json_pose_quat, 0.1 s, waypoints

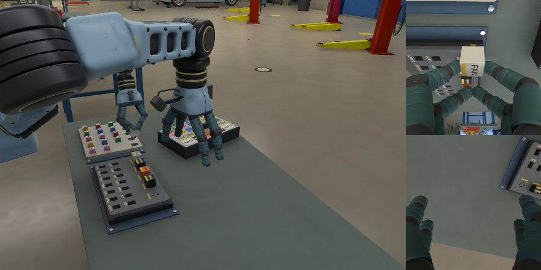R 332 -397 273, 0 0 -100, 0 100 0, 112, tips 19 -66 131, 19 66 131, -19 66 131, -19 -66 131. L 461 49 110, -13 -42 -90, 95 -30 0, 22, tips 18 18 130, 19 -21 131, -19 -7 126, -19 6 127. Base. Camera -57 -840 599, 61 64 -46, 73 -68 2
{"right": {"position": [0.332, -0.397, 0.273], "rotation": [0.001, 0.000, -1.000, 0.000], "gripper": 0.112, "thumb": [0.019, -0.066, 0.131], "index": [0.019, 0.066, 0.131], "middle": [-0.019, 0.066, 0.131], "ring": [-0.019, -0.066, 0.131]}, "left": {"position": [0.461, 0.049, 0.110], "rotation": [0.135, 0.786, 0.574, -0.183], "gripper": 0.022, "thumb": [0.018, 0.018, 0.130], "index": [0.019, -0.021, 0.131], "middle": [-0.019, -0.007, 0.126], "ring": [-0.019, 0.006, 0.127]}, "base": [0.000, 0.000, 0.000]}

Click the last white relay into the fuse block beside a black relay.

{"left": {"position": [0.435, -0.018, 0.110], "rotation": [0.137, 0.785, 0.574, -0.187], "gripper": 0.008, "thumb": [0.018, 0.007, 0.126], "index": [0.019, -0.003, 0.125], "middle": [-0.019, -0.002, 0.124], "ring": [-0.019, 0.000, 0.124]}}
